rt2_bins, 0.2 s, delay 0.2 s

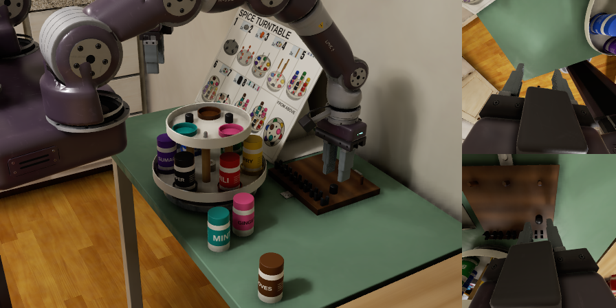R 559 -281 69, 0 0 -100, 3 -100 0, 31. L 410 197 200, 1 0 -100, -67 -74 0, 60. Base. Camera -275 -1000 704, 53 69 -48, 79 -61 0

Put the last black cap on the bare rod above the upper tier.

0 128 129 128 128 128 128 171 128 128 128 128 128 128 93 128 128 128
